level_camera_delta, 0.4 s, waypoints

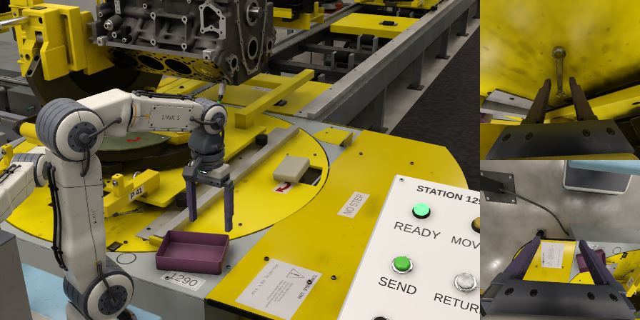R -71 658 1092, 0 100 0, -87 0 49, 80. L -452 1007 1746, 44 87 23, -44 -1 90, 37. Camera 1032, 0 42 91, 100 1 0

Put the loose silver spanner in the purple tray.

R500500500 L504512503500500500497
